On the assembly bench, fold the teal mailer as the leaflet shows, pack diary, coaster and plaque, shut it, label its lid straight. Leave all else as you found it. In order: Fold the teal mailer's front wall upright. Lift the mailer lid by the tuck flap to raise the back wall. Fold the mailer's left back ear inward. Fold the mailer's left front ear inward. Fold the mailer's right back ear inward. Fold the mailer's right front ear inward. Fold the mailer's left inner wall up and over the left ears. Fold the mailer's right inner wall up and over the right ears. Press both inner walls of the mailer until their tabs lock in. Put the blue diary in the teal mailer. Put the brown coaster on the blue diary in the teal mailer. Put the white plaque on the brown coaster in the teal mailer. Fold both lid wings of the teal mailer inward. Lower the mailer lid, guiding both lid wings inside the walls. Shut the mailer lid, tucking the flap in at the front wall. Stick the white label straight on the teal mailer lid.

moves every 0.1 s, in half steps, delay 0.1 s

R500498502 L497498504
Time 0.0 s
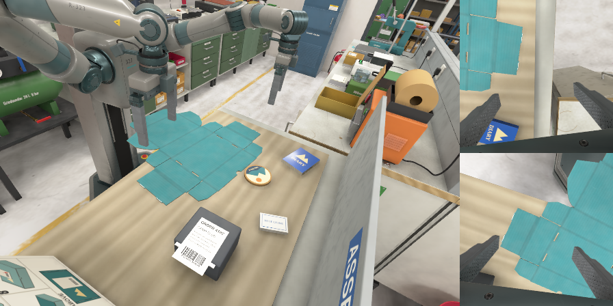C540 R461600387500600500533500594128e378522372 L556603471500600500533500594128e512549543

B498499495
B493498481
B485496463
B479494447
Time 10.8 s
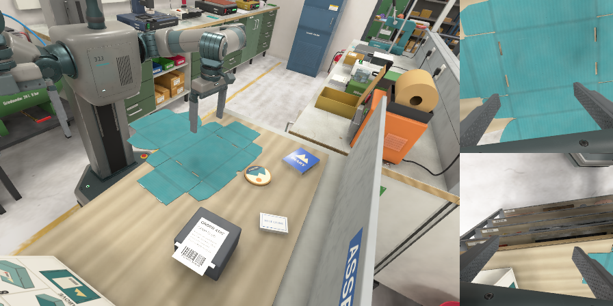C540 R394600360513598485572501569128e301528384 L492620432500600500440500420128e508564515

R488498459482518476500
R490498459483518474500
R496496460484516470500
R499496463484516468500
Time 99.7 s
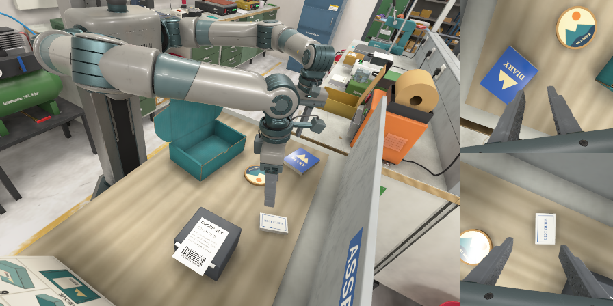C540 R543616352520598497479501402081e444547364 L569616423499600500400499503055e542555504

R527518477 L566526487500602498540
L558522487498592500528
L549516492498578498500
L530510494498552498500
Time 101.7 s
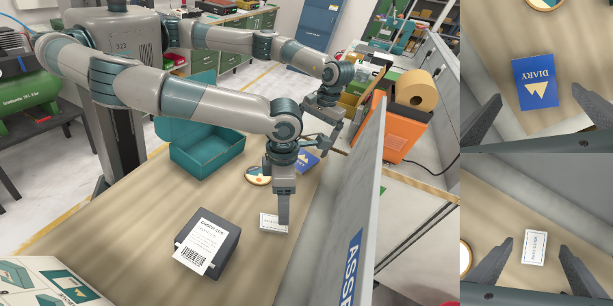C540 R549624347526597497488500401081e448555366 L584624419500600500432500573122e539562493

R491582504 L494584501
R493566503e506538501 L494566501
R495540503e509526506 L496540501
Re511516508
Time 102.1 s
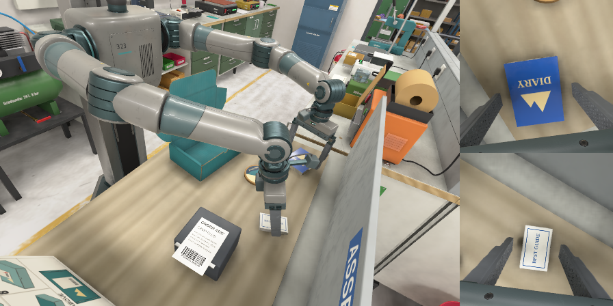C540 R549637347526597497488500401081e447561363 L583638419500600500432500573122e540569494

R497506504 L498506502
R498500502500500500466 L498500502500500500464
hold
hold
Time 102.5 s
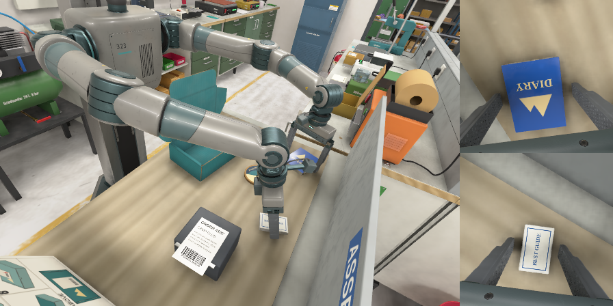C540 R548640347526597497488500401063e447562363 L583641419500600500432500573120e540571494

hold
hold
R498500502500500500495 L498498502500500500494
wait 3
R496474501 L497472504
R495446503 L495444503
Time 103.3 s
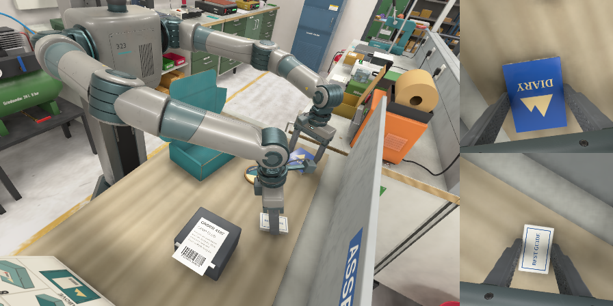C540 R548640347526597497488500401051e447562364 L583641419500600500432500573091e540571493

R487408503500494498500 L485406501500498500500
R474384507500486498500 L469380500
R445378509500470500500 L439372498500494500500
R416386511500456500500 L407380493500494500500
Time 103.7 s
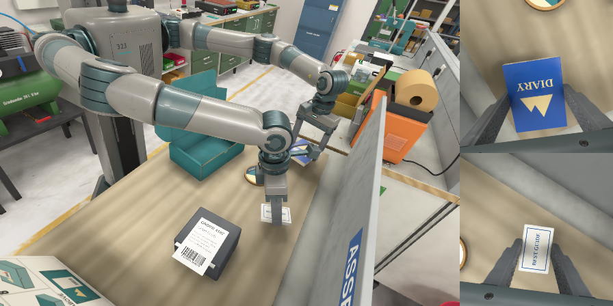C540 R547627348526596498492500400051e445556362 L581627419500600500431500572091e540565494

R385408513500452500500 L377406491500492500500e503446527
R364430515502452500500 L355432490e502454521
R347450518502458500500e364464427 L339452489502494502500
R339462518502462502500 L331466490502494502500
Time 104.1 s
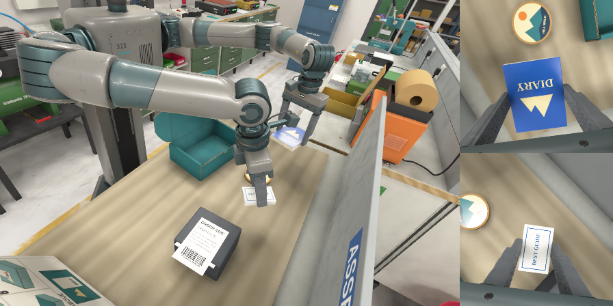C540 R530613350526596504517499402051e429546352 L563612417501600499428501570091e541554500

R335470519502464502500 L329474489
R332476521502464502500 L327478489500496502500
R330480520502464502500 L327482489500496502500
R330482520502464502500e359510463 L327488489500494502500
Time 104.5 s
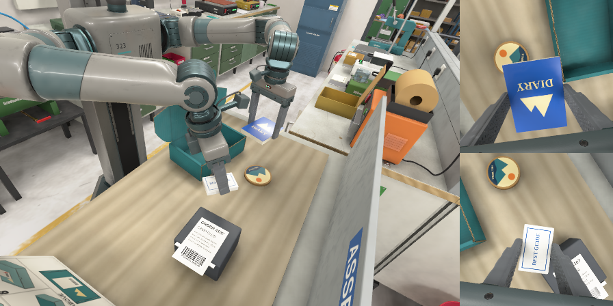C540 R504608352525596509537499407051e405542342 L536608415501600500426501568091e540550501

R331486518502466502500e359514471 L335506488500494502500
R335492519502464502500e357516479 L347524489500492502500
R343510519502458502500 L371544492
R357530520502452502500 L399554495502494502500
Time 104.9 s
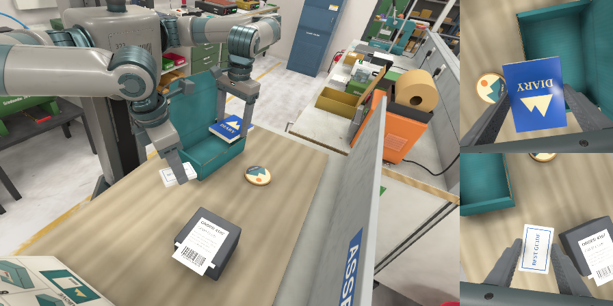C540 R478606355523596514554499416051e381544336 L510609413501600500424501565091e537547495

R380546516502450502500 L437544499
R407552514502452502500 L469526502500496502500
R441538510502466502500 L489508502
R470520508500480500500
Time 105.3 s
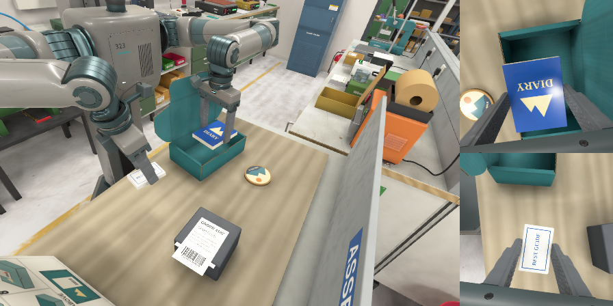C540 R459613356518596520574500433051e364550334 L500616412500600500422500563091e535550490

R489506506
hold
hold
hold
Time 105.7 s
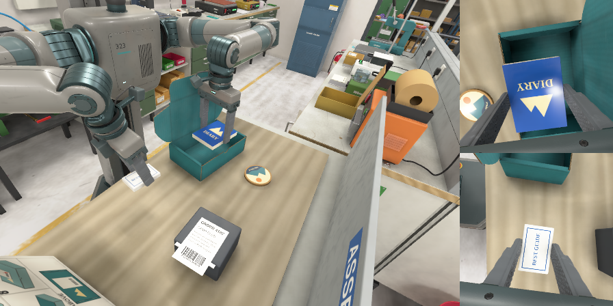C540 R457615357517596520578500437051e361553334 L500616412500600500422500563091e535550490

hold
hold
R501496504 L501498504
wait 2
L485512505
L470528506
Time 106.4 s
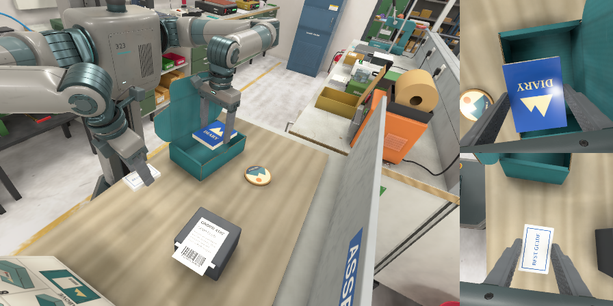C540 R457615357517596520578500437051e361553334 L500616412500600500422500563091e536550490

L466558507
L472580506
L484594507
L493594507
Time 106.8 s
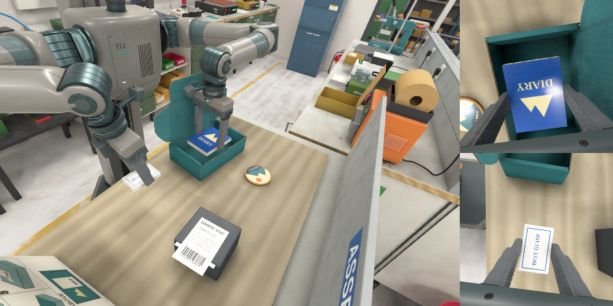C540 R457615357517596520578500437051e361553334 L496626413500600500422500563091e536554488

L495580505
L497562505
L497538504
L499520504500500500511
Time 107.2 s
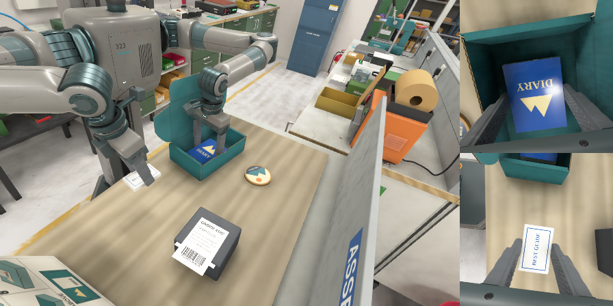C540 R457615357517596520578500437051e361553334 L495639413500600500422500563091e536563487

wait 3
L500498502
hold
hold
L500470502e496480497
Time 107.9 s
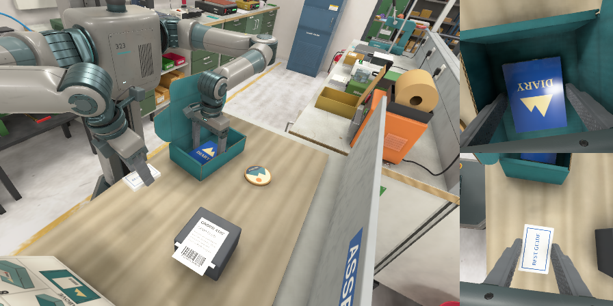C540 R457615357517596520578500437051e361553334 L495640413500600500422500563102e536565487

L502440498e496458501
L509402496500498500500e493440503
L522386490500494500500
L551396480500484500500
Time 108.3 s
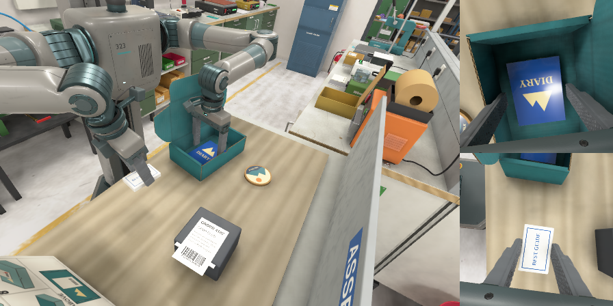C540 R457615357517596520578500437051e361553334 L495633413500600500422500563102e536559488

L583422466500472500522
L616458452500460500500
R502498502 L640486443500452500500
L651504439500448500500
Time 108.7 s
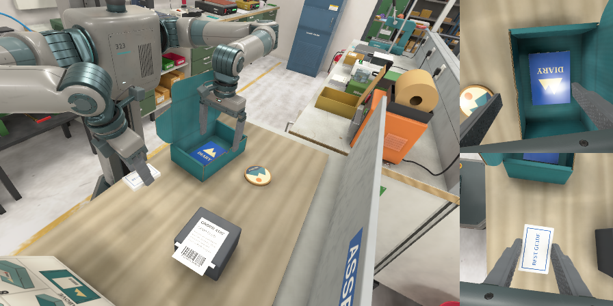C540 R457615357517596520578500437051e361553334 L506619408500600500415500552124e535553488

L653512442498448498500
L638512447498452498500
L615510456499460496500
L577506473498474498500
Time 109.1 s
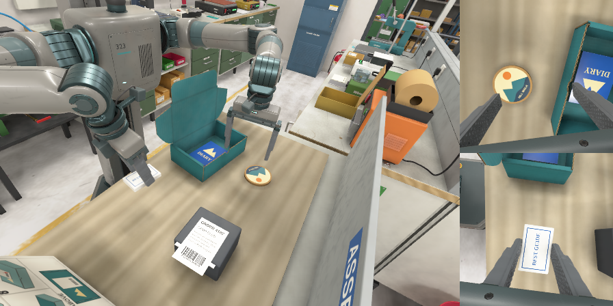C540 R457615357517596520578500437051e361553334 L532621397499600501403499524124e532556481

hold
hold
L504500501498498498500
hold
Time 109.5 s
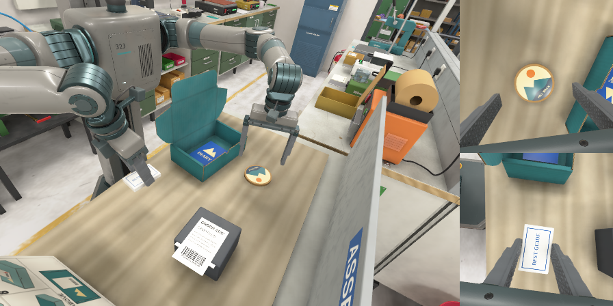C540 R457615357517596520578500437051e361553334 L539621394499600500401499516124e531557479

hold
L499524504
L501552504
L501580506
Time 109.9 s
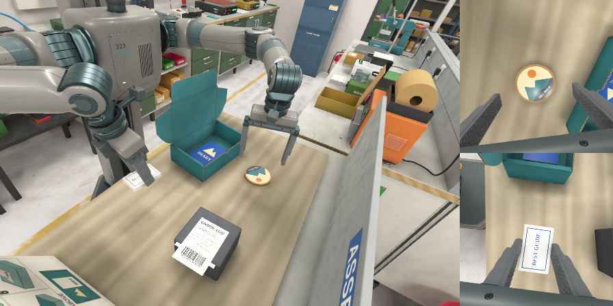C540 R457615357517596520578500437051e361553334 L540622394500600500401500515124e531557479

L503588505
L501582506
L501566504
L499542504
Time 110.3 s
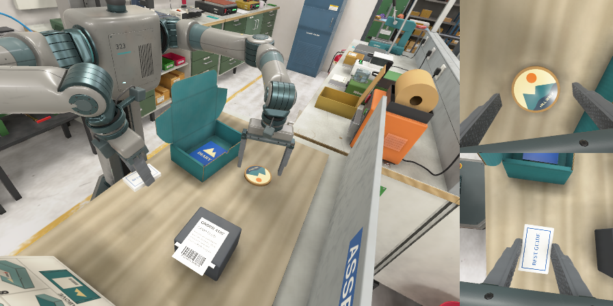C540 R457615357517596520578500437051e361553334 L540635394500600500401500515124e532564480

hold
hold
L499500504500500500465
hold
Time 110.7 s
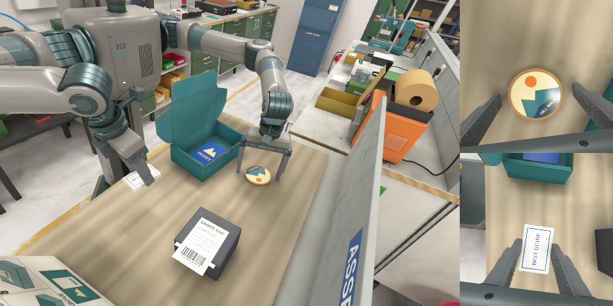C540 R457615357517596520578500437051e361553334 L540641394500600500401500515124e532567480

hold
hold
hold
L500500502500500500495
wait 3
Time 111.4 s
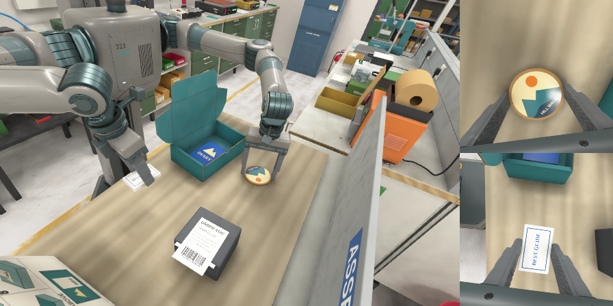C540 R457615357517596520578500437051e361553334 L540641394500600500401500515093e532568480

L499476504
L497450504
L495414505
L488390508500496500500
L472376515500492500500
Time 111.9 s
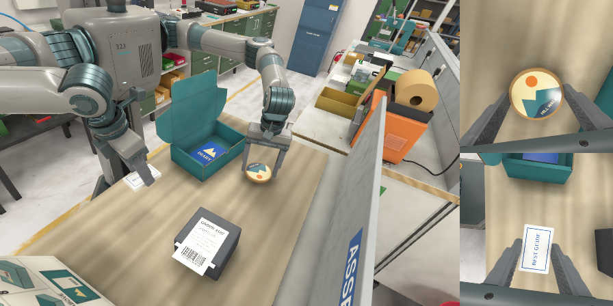C540 R457615357517596521578500437051e361553334 L540635394500600500401500515093e532564480

L450374524500486500500e496422518
L421392539500484500500
L396414550500482500500
L375440560500482500500
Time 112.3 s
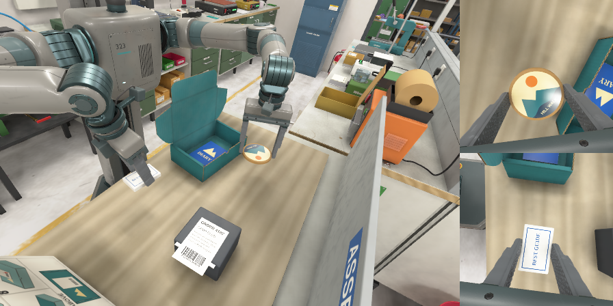C540 R457615357517596521578500437051e361553334 L534616397500600500400501509093e532552483

L368458565502482502500
L369484563502482502500
L380508557502482502500
L405536546502484502500
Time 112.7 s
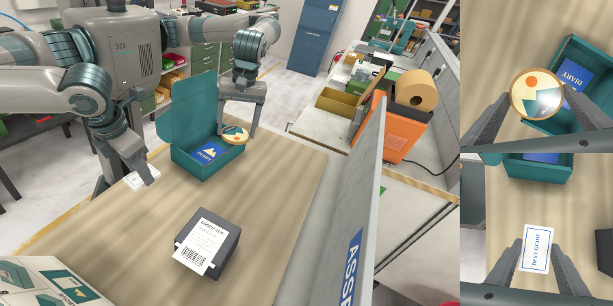C540 R457615357517596520578500437051e361553334 L514608406501600499400501499093e534545489

L432552533502484502500
L459546520
L479528512
hold
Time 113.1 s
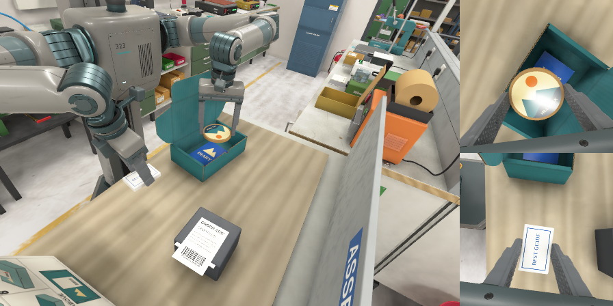C540 R457615357517596520578500437051e361553334 L501615412500600500400501491093e535546490

L497502504
hold
hold
L489512512
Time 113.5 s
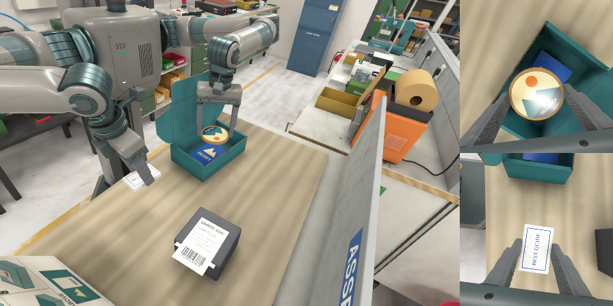C540 R457615357517596520578500437051e361553334 L500616412500600500401500490093e535547490

L481526523
L479550524498500500500
L481568521e508536500
L489578514e507542495
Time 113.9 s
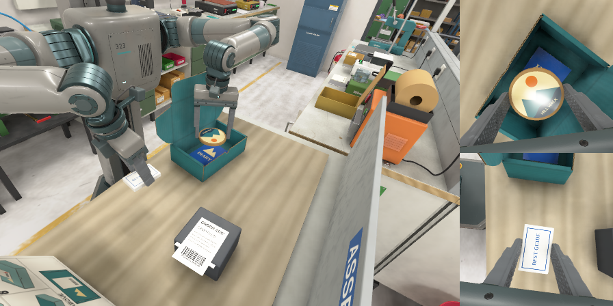C540 R457615357517596520578500437051e361553334 L498621415500600500401500490093e535549491

L492578509e506542493
L497566505
L497552504
L499534504
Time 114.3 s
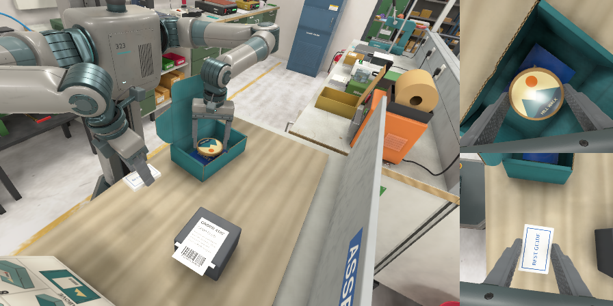C540 R457615357517596520578500437051e361552334 L497633416500600500401500490093e537555490

L499518504500500500511
hold
hold
hold
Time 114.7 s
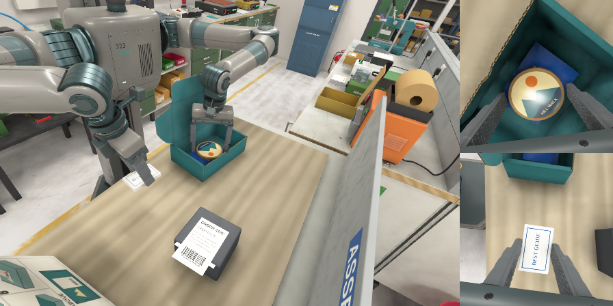C540 R457615357517596520578500437051e361552334 L497637416500600500401500490104e537558490

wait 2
R517496526 L500472502
R537498550 L502444500
R564498585e586476501 L509408504500498500500
R584498609e611466507 L520392514500492502500
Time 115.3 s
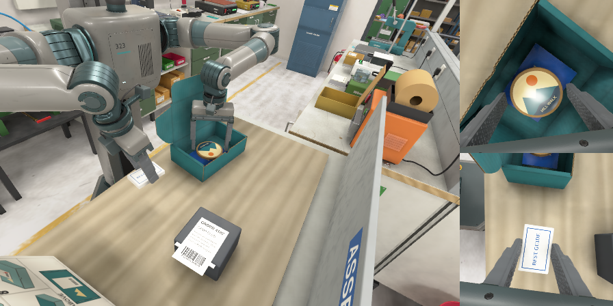C540 R460615361517596520578500437051e364552334 L497632415500600500401500490104e537556490

R598498628e632458515 L541396539499482504500
R604498640500500500500 L562412568499470506500
R609498645 L583432595498460508500
R610500647 L593446611496452507500
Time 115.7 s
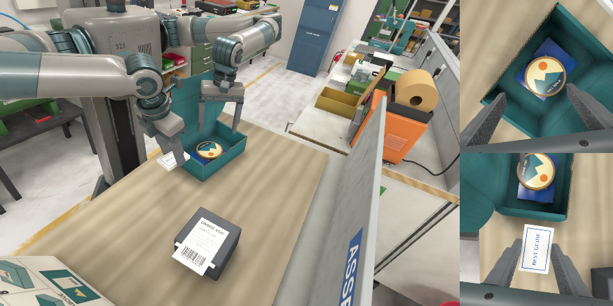C540 R475615380516597520578500437051e383546336 L504617422498600499402498479104e538548498

R609500645e659474551 L598456620496448507500e534490652
R606500640e653476560 L600458621496448507500e525492656
R593498625e635480560 L599458623496448507500
R577498604e611488556 L600458621496448507500
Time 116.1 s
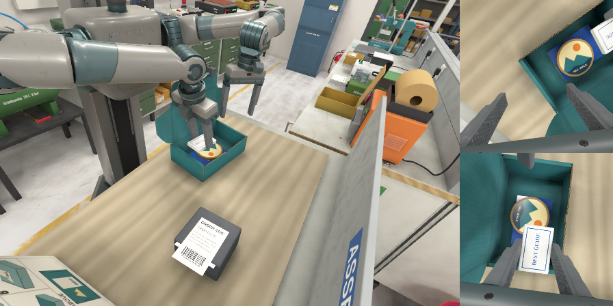C540 R493615403516597520578500437051e408541343 L520609440494600496412493453104e544545522

R549498569 L599460616496450507500
R525498536 L592462609496452507500
L577466591497458505500
L561472572497466504500
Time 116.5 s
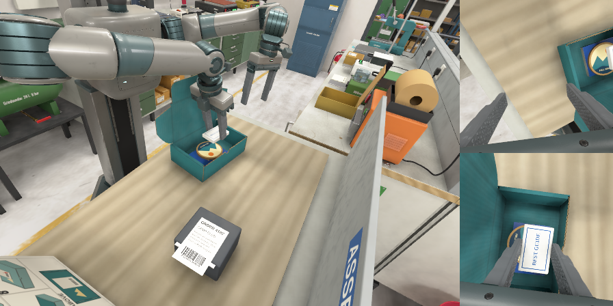C540 R501616414516597520578500437051e422539351 L536603458492599491428488431104e545545546

L537482547
R496498499 L519490524500490500500
hold
hold
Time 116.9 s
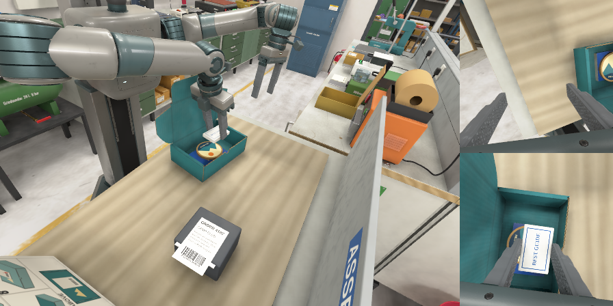C540 R502615414516597520578500437051e422539351 L542601466491599489437486423104e544547557

hold
L496498499500500500500
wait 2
R496498497 L495498497
hold
L495498497
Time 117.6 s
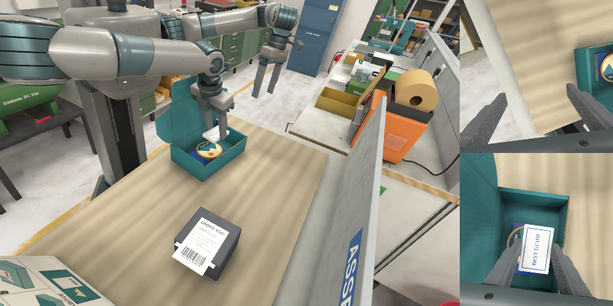C540 R501615414516597520578500437051e422539351 L542601466491599489438486423104e543547557

hold
hold
hold
R482516507
R471536512
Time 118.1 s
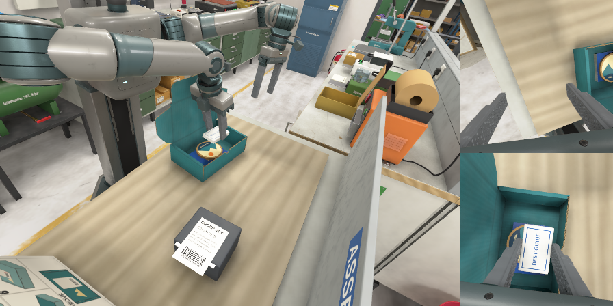C540 R501616414516597520578500437051e422539351 L542601465491599489437486423104e544547557

R469564514
R476582509
R487582505
R493570503
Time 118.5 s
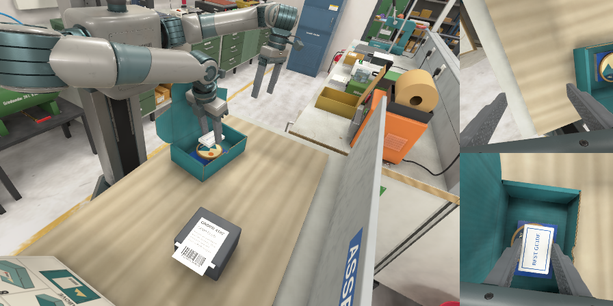C540 R498624415516597520578500437051e422543349 L542600465491599489437486423104e544547557

R496544501
R496524501500500500518
hold
hold
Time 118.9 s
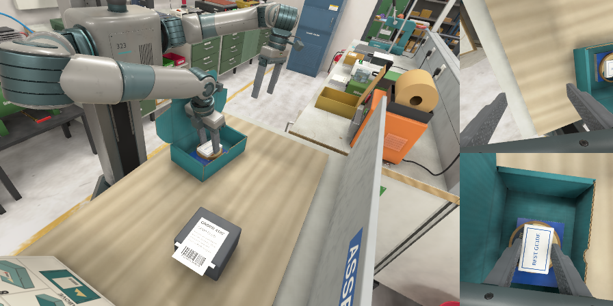C540 R497633416516597520578500437063e423548348 L542601465491599489437486423104e544547557

hold
hold
hold
R498474500e497482504 L474496497498500502460
R500446498 L450494494495498505460
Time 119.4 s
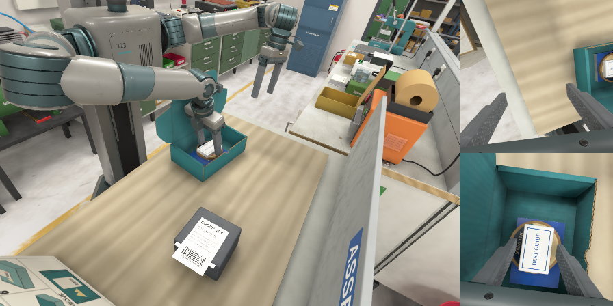C540 R497633416516597521578500437069e423548348 L542601465491599489437486423104e544547557

R501412494500506500500 L418490491490498508460
R496390489499516504500 L402488490488498510460
R484380480500538508500 L400488490488498510460
R468380469501560515460e457418510 L412490490488500510474e496496507
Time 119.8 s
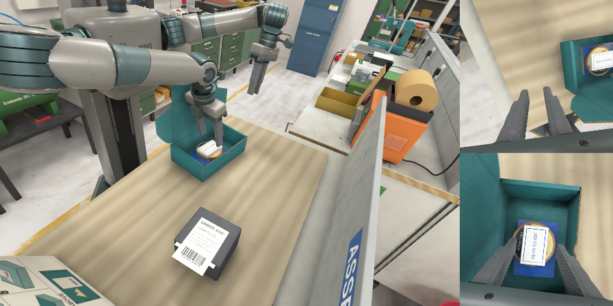C540 R497620414516597520575501433069e421542349 L530599464488598484439480424015e543547558

R448392455504574519460e436420503 L440492494
R428406442506580520460
R410420430506580520471
R398430420509578518500 L494498499
